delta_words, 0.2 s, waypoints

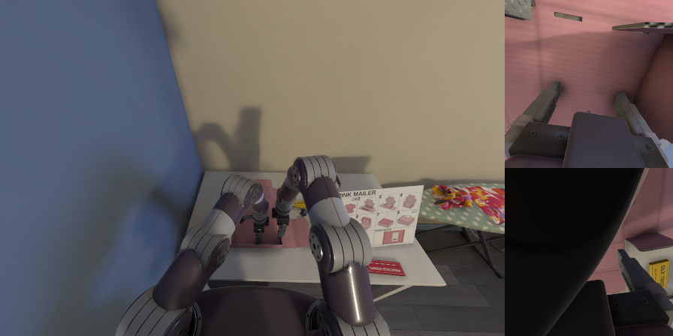R 133 779 427, 0 100 -1, 3 1 100, 93. L 33 852 432, 1 100 0, -3 0 -100, 94. Base. Camera 1647, 0 69 73, 100 0 0

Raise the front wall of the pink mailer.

R right 1 down 11 away 10 tipaway 1 open 1 L left 1 down 8 near 1 tipaway 0 open 1 B500500500
